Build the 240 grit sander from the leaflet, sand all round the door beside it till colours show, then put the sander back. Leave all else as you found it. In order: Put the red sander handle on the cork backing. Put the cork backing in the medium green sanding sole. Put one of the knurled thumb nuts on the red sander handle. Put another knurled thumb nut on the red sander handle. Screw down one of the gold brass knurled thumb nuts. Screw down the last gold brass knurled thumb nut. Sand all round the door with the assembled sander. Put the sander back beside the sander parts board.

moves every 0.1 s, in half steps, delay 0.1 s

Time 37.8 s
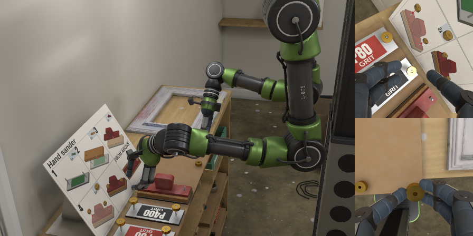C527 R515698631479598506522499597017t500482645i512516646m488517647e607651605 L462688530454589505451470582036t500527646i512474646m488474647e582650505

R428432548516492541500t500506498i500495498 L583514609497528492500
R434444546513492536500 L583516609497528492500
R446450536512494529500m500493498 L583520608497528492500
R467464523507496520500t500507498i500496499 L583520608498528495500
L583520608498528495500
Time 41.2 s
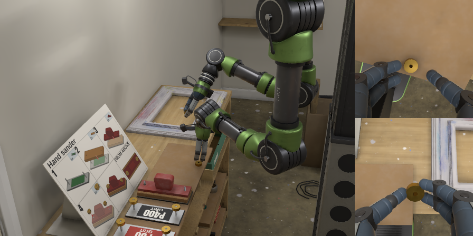C527 R501686640455588513518494598017t500482645i512516646m488517647e603652607 L511712600491599507501493600036t500527646i512474646m488474647e563652506

L499542502
L501538498491500490500
hold
L501512498
hold
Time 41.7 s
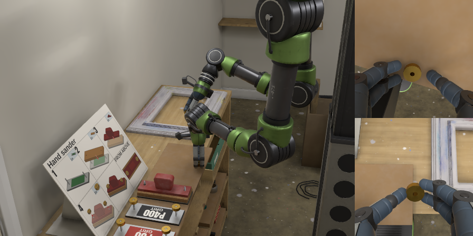C527 R502686640455588513518494598017t500482645i512516646m488517647e603652607 L510719600500600500501500600036t500527646i512474646m488474647e559652512

Lt500495500i500504501m500505500
Lt500488500i500511501m500511500
Lt500496499i500502500m500503500
Lt500496500i500503500m500503500
Lt500498499i500502499m500501499
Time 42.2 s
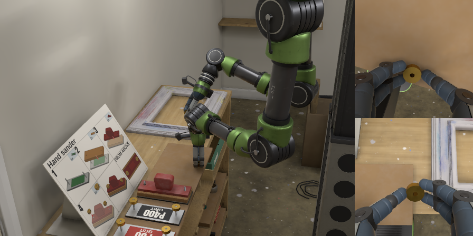C527 R502686640455588513518494598017t500482645i512516646m488517647e603652607 L510719600500600500501500600024t500520646i512479647m488480647e559652512

Lt500493498i500506498m500505498
Lt500496500i500504500m500504500
Lt500498500i500501500m500501500
Lt500495498i500504499m500504499
Lt500491496i500507497m500507497
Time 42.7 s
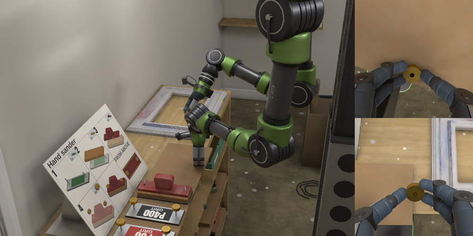C527 R502686640455588513518494598017t500482645i512516646m488517647e603652607 L510719600500600500501500600018t500517646i512482647m488482647e559652512

Lt500490496m500508497
Li500508497m500509497
hold
Li500507498
hold
hold
